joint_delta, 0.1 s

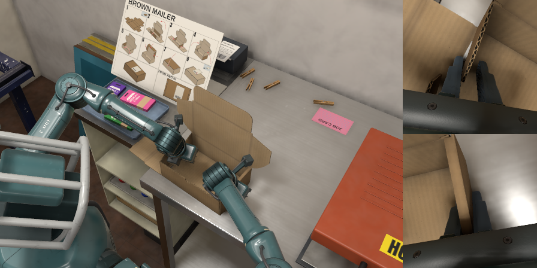R joints 113 49 -105 117 -104 74 -111, 495 -186 22, 49 0 -87, 2 -100 1, 9. L joints 116 11 -109 98 87 -80 102, 494 23 19, 44 15 -88, 31 -95 -1, 20. Torso joints 266. Base. Camera -92 -546 1041, 51 43 -75, 64 -77 0

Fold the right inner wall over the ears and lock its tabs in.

R480502481505465485514498 L498516528461546492416500 T499 B500500500
